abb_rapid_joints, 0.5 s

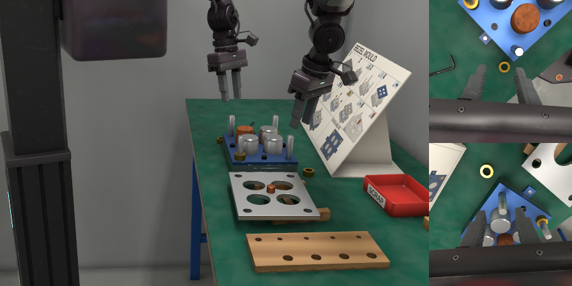R joints 93 31 -107 95 -66 9 45, 473 -76 141, -7 18 -98, -94 -34 0, 40. L joints 98 55 -115 118 -60 -3 82, 420 173 140, 8 -19 -98, -93 -36 -1, 40. Torso joints 772. Base. Camera -191 -940 488, 42 83 -36, 90 -44 4
T_ROB_R: MoveAbsJ [92.9,30.6,-107.4,94.9,-65.8,9.0,44.7], vmax, fine, tool0;
T_ROB_R: g_MoveTo 39.8;
T_ROB_L: MoveAbsJ [97.8,54.6,-114.6,118.0,-60.0,-3.4,81.9], vmax, fine, tool0;
T_ROB_L: g_MoveTo 39.8;
Set_torso [771.9];
Set_base [0.0,0.0,0.0];

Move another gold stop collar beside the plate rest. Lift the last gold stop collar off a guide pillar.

T_ROB_R: MoveAbsJ [90.0,30.3,-103.8,116.6,-66.5,-4.6,79.5], vmax, fine, tool0;
T_ROB_L: MoveAbsJ [97.5,33.4,-113.9,94.1,-59.2,9.4,66.2], vmax, fine, tool0;
Set_torso [767.2];
Set_base [-0.1,-0.1,0.0];
